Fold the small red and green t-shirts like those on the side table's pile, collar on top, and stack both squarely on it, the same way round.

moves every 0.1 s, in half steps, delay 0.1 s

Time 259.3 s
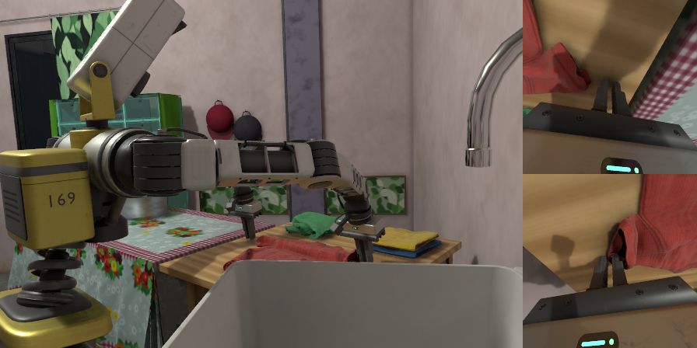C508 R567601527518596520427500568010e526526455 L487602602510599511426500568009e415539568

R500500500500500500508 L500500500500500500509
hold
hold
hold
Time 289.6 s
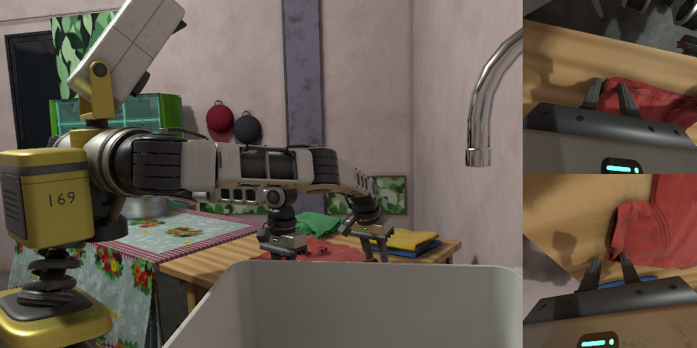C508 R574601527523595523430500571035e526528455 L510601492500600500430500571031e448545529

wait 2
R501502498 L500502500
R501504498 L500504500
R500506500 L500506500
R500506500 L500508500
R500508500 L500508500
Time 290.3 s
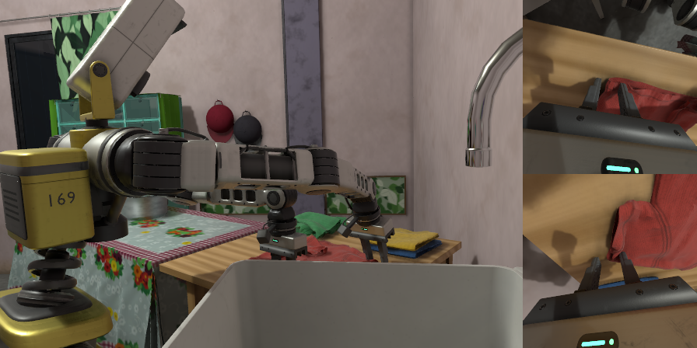C508 R574601526523595522430500571035e526529455 L510602492500600500430500571031e448545529

R500508500 L500506500
R499506502 L500506500
R500508500 L500506500
L500506500
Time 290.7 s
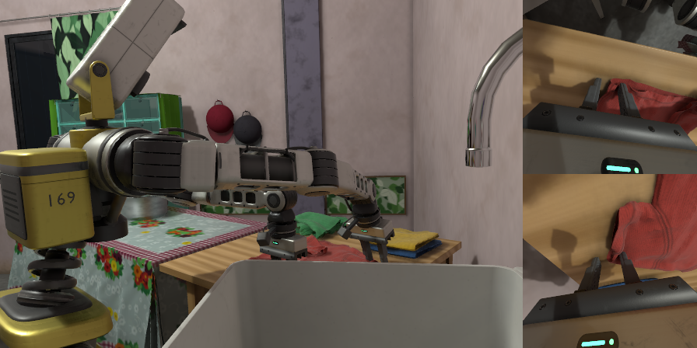C508 R574602526523595523430500571034e525530455 L510603492500600500430500571031e448546529

hold
L500506500
R500508500 L500506500500500500500
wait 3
R497508501 L499506502
R496508502499500502494 L498506503500500500495
R495506504 L495506504
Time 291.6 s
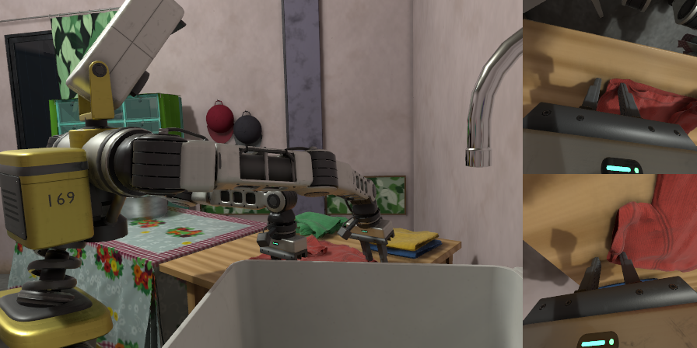C508 R574603527523595523430500571034e525530455 L510603492500600500430500571031e448546529

R494506506500500500489 L495506504500500500495
R494506506 L495506504
R495506504500500500484 L497508505498500499496
R495506504 L497508505
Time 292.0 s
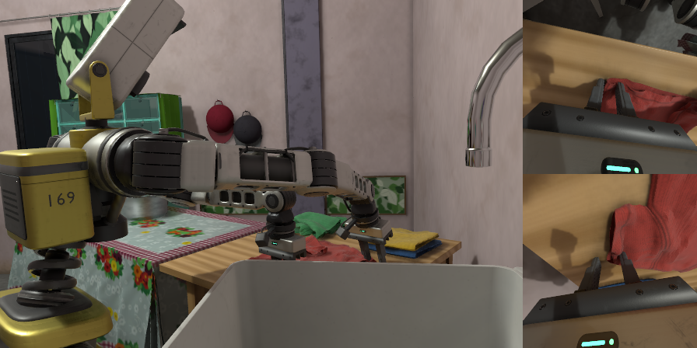C508 R574603527523595523430500572034e525530456 L509603493500600501430500571022e447546530

R496506502498500499496 L494508506499500502496
R495508504 L493508508
R494508506499500502493 L493508508500500500493
R495508504499500502493 L494508506500498500493
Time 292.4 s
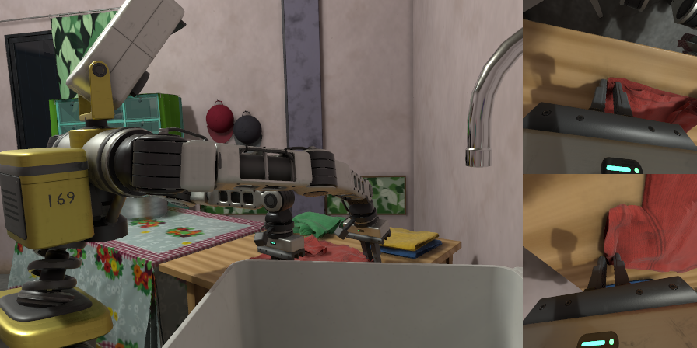C508 R573603528524594523430500571014e525530456 L508603493500600500430500572014e446546531

R497510501499500502495 L498508503499498502495
hold
hold
hold
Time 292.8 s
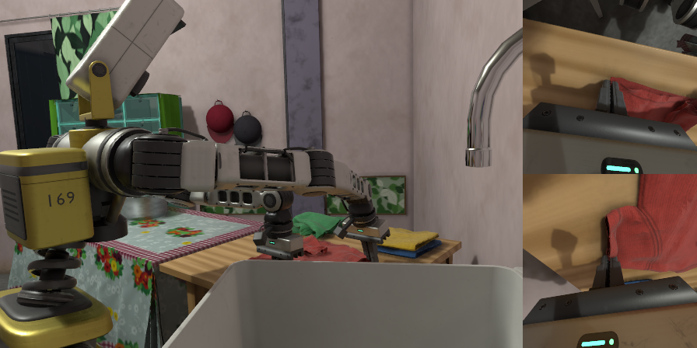C508 R572603529523595523430500571004e525530457 L508603494500600500430500571003e446546532

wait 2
R497498501500500500500 L498502503498500499500
R496486502 L498496503498500496500
R496472502501500498500 L499492502496500495500
R495464504 L497486501494500494500
R493462508 L496482502494500494500
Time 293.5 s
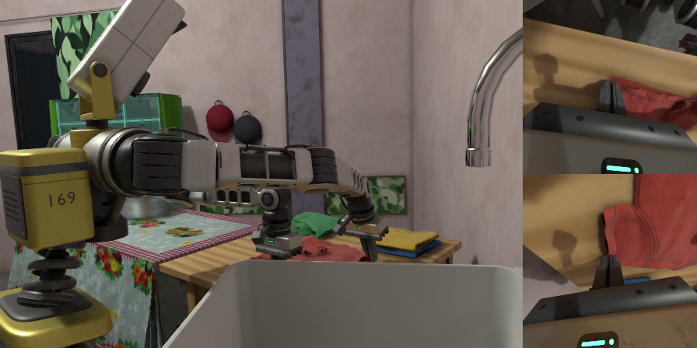C508 R571600529524594523430500571003e526528456 L508602494502600498430503571003e445547534

R489460512503500499500 L496482502494500494500
R484456516 L497482505492500493500
R480456519501500498500 L495480504491500492500
R476458525 L494482506491500492500
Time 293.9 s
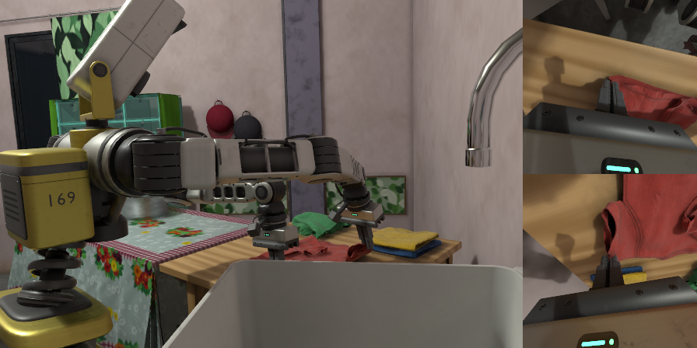C508 R569591532524594524430500572003e527523455 L507598495507600493430510571003e442547538

R472460528503500499500 L493484508493500492500
R467462534 L492484509492500491500
R463464536502500497500 L490484510492500491500
R459474539502500497500 L490488510491500492500
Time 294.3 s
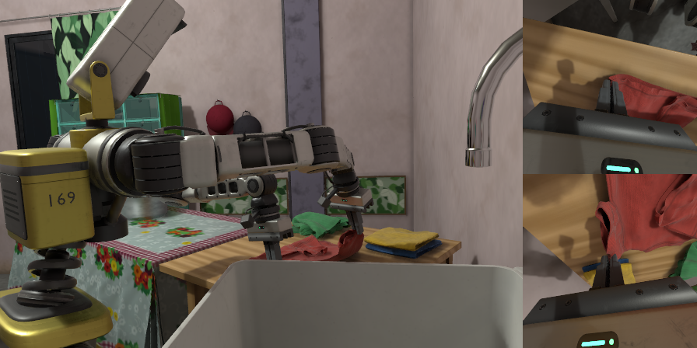C508 R563582538525593525430500572003e525518457 L505594497514598487431519570003e438548544

R458480541 L490490510489500491500
R459488543503498499500 L490494510490500490500
R459496543 L490496510492500491500
R461504540504500498500 L490500510492500491500
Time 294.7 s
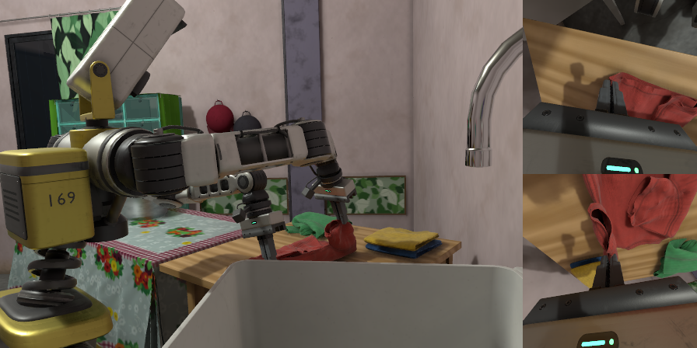C508 R554577547527593527430500571003e522515463 L503592499520596480433529568003e432550550

R462512538 L490504510491500492500
R464520535 L491508508491500492500
R469524530501500498500 L493510508492500491500
R476528525504500498500 L494512506492500491500
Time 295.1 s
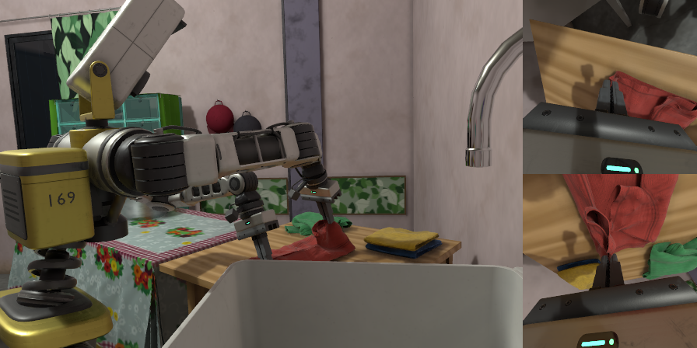C508 R546579555528592528430500571003e517517470 L501593501526593474435537566003e426554554

R479532520 L494514506491500492500
R484534516503500499500 L495516504492500493500
R487534515 L496514502495500493500
R491534508501500498500 L498514503495500493500
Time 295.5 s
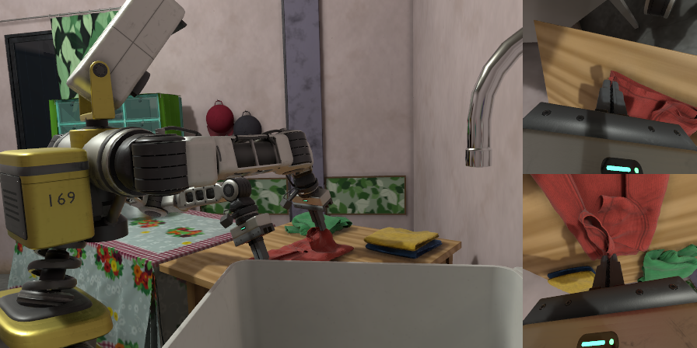C508 R541586560529591529430500571003e514521474 L500596502532589468437545563003e420557556

R494532506502498497500 L499514502494502494500
R496530502 L499514502493500496500
R499526502 L500512500496500495500
R499514502 L500506500
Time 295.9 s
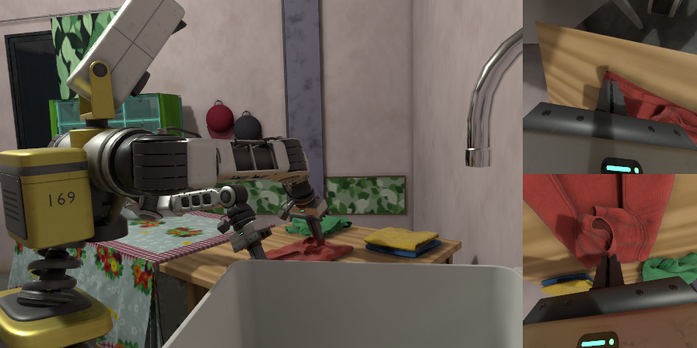C508 R540594561531590530429500571003e511526476 L499599503536586464440551561003e416561556

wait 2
R500500500
hold
L500500500500500500510
R496500502 L500500500500500500507
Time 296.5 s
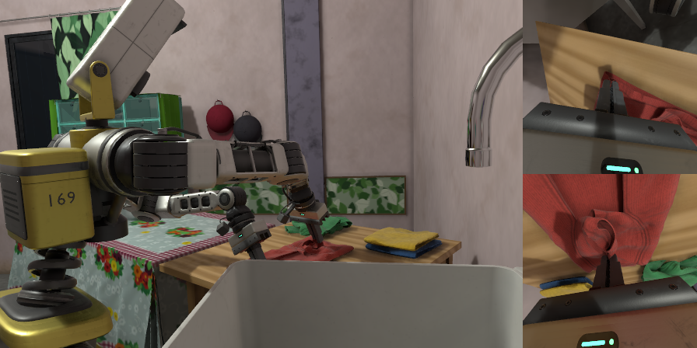C508 R540595561531590530429500571003e511526476 L499599503537586464440552561003e416561556

R493502508 L500500500500500500515
R493502508 L499500502
R494502506500502500510 L496502502
R496500502500502500507 L494502506
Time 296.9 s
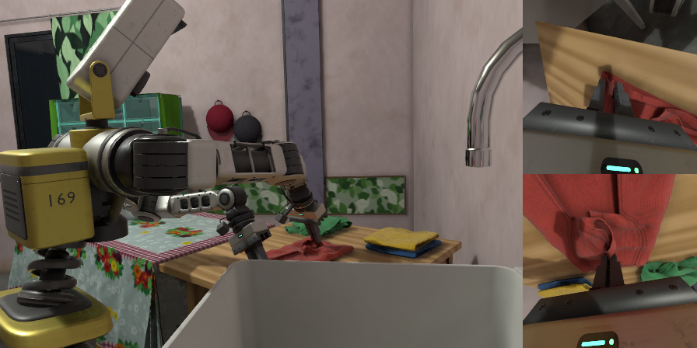C508 R539595563531590530429500571003e510527477 L499599503537586464440552561018e416561556

R496502502500500500511 L491500508
L486500513
R499502502 L483502518e481494517
R494502506501500498500 L481502521
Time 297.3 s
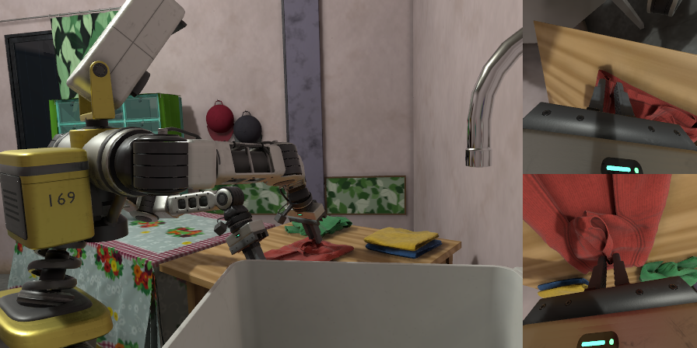C508 R538595563531590530430500571013e509527478 L497600505537586464440552561018e413561558

R490502510 L482498520
R485502514504500498500 L481488517
R484502516504500498500 L481478517500500500503
R480502519 L481464517
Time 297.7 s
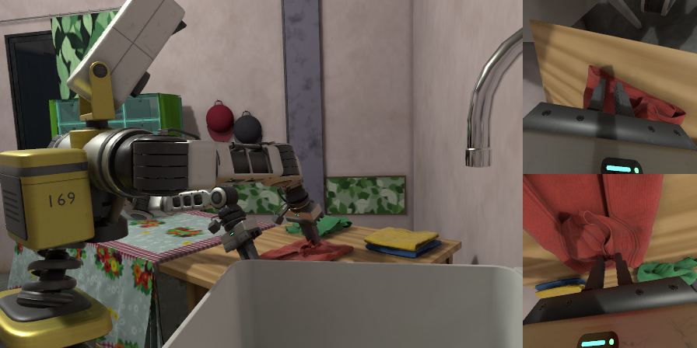C508 R536596565532589531430500571020e508527479 L493599509537586464440552561018e409560561

R482502520502500497500 L481454517
R485502514 L482456515
R491500508504500498500 L485464514500502500503
R496490502500500500500 L485476514506512501500
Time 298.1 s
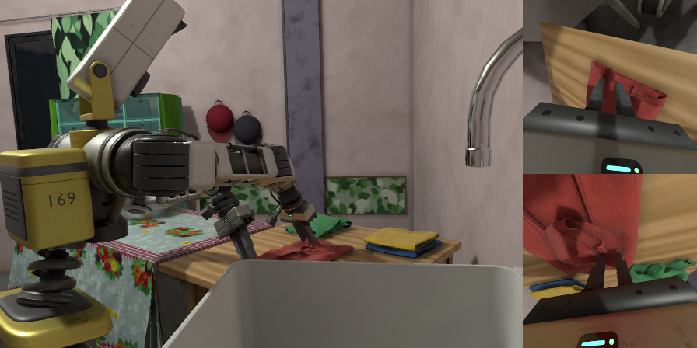C508 R532596569534588533430500571020e504528482 L489590512537586464440552561021e405556565

R497476498 L485484514513522501500
R497462494498500503500 L486488513516528500500
R495454488497500505503 L485490514517528498500
R496454486 L485490514517528498500
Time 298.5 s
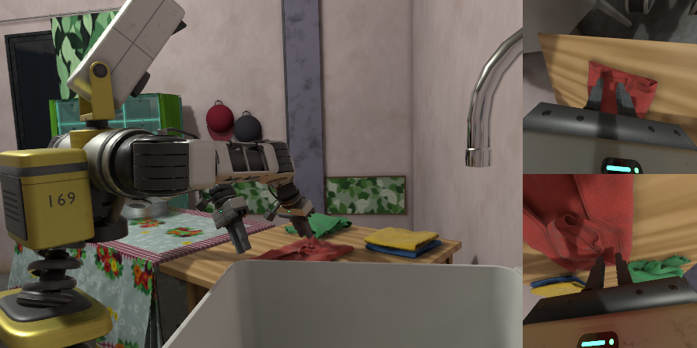C508 R531592569533589533430500571020e506525481 L486586516532588466450546573024e405552567

R493462484498502503500 L483492513516528500504
R495472481499512509500 L486492513516528500500
R496482475500522516500 L486492513516528500500
R498486467502526517500 L486494513516528500500
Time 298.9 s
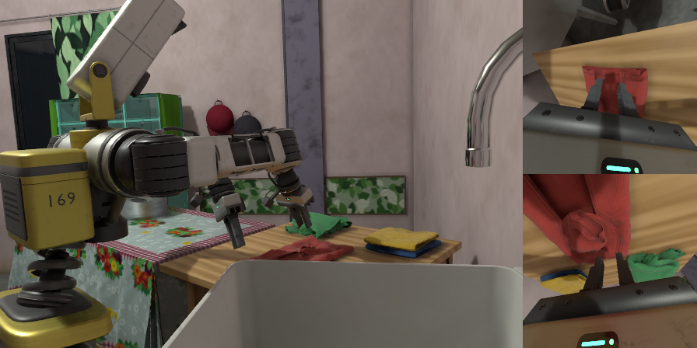C508 R530583565530590530433498574023e510519478 L482584519526592471467537587028e406548569

R499488458503528518503 L488494514519528499503
R501488450503528518500 L490496510519528499500
R502488444503528518500e538474450 L491496508516528500500
R503490439502526517500e536476449 L491496508516528500500
